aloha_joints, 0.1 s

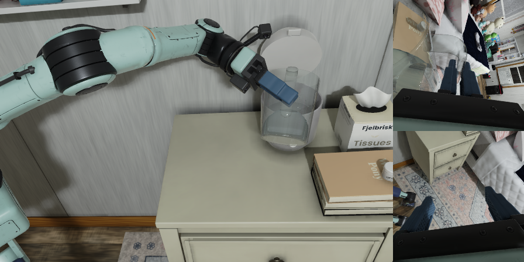R joints -28 3 -16 97 29 63 61, 346 -37 397, 11 74 -67, 87 25 42, 94. L joints 29 45 -75 76 126 90 122, 321 694 267, 94 10 -33, 32 -59 74, 13. Torso joints 247. Camera 624 232 645, -61 46 -64, 66 75 -10
[0.502, 0.794, -1.312, 1.328, 2.206, 1.567, 2.131, 0.13, -0.489, 0.058, -0.273, 1.686, 0.503, 1.095, 1.059, 1.00, 0.247]

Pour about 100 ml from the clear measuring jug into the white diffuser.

[0.477, 0.791, -1.331, 1.350, 2.201, 1.556, 2.097, 0.00, -0.489, 0.057, -0.274, 1.686, 0.503, 1.095, 1.058, 1.00, 0.247]
